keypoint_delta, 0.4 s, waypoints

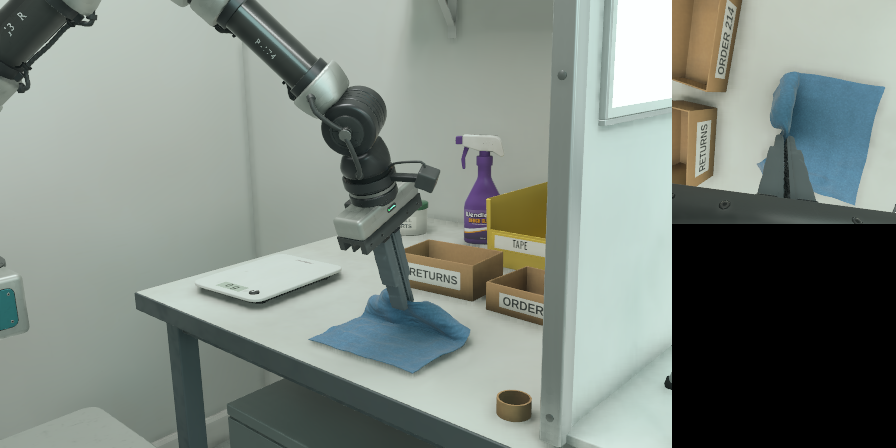R 80 329 924, 22 94 25, -63 33 -70, 3. Camera 379, -1 23 97, 100 4 0

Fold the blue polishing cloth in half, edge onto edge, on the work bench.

R432521423539459549539476547
